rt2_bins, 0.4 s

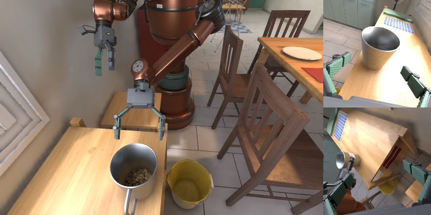R 718 319 953, 42 50 -76, 12 -86 -50, 138. L 764 637 850, 56 64 -52, 75 -66 0, 138. Camera 899 933 1282, -47 -58 -67, -77 64 -1

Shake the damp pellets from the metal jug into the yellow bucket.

0 129 128 95 128 128 128 0 128 128 128 128 128 128 0
